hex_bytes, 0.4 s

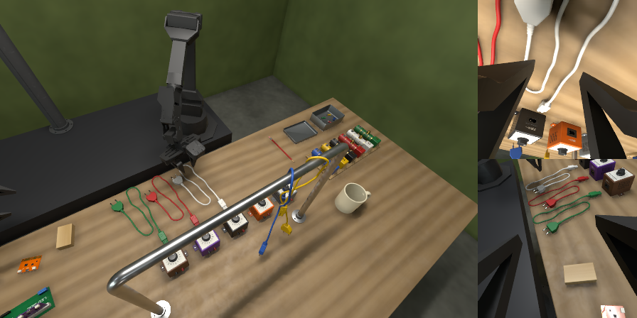R -528 566 266, 84 43 33, 40 -9 -91, 66. L -128 704 496, 21 95 -21, 65 2 76, 41. Camera 782, 6 79 61, 100 -8 0

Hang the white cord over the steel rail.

80080080080080080000085B7E29AC81082282AB5B
